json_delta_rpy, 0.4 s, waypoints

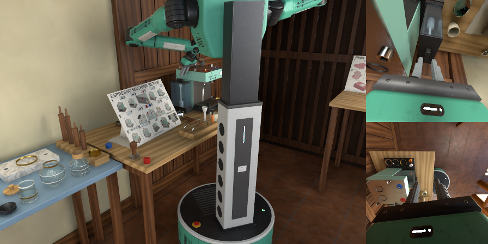R 455 -359 507, 0 0 -100, -70 -71 0, 40. L 485 110 265, 42 28 -86, -56 83 0, 22. Base. Camera -1308 604 628, 90 -25 -35, -27 -96 -2

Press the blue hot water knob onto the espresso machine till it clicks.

{"right": {"position": {"x": 0.0, "y": -0.7, "z": -0.2}}, "left": {"position": {"x": 18.6, "y": 38.6, "z": 8.9}, "rotation": {"roll": -3.1, "pitch": 5.1, "yaw": -0.1}, "grip": 0.44}, "base": {"forward": -0.1, "left": 0.1, "turn_left": 0.0}}
